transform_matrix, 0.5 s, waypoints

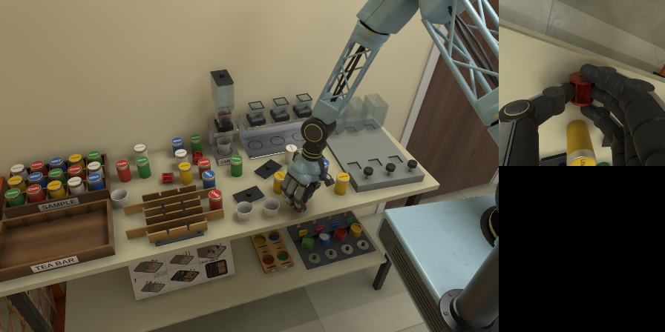R 545 261 41, -7 13 -99, -40 90 15, 20, tips 0 -22 176, 30 6 177, 0 21 179, -30 9 178. Base. Camera -281 600 962, 73 -15 -66, -19 -98 1
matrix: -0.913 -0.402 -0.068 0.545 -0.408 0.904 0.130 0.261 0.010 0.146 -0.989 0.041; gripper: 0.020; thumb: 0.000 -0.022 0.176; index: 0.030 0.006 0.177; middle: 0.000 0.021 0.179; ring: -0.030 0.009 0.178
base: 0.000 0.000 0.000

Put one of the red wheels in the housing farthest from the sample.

matrix: -0.917 -0.394 -0.068 0.557 -0.400 0.908 0.129 0.255 0.011 0.146 -0.989 0.071; gripper: 0.002; thumb: 0.000 -0.014 0.173; index: 0.030 0.001 0.176; middle: 0.000 0.014 0.177; ring: -0.030 0.007 0.176
